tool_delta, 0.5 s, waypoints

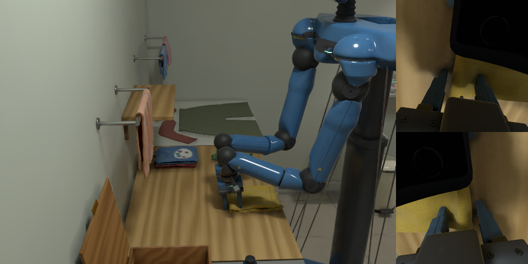R 128 883 1492, 14 99 -5, -99 14 -4, 48. L 131 883 1379, 14 99 6, 99 -14 3, 48. Base. Camera 901, 0 38 92, 100 1 0

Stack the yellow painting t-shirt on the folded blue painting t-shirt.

R500493502499500500478 L500507501500500500477 B500500500
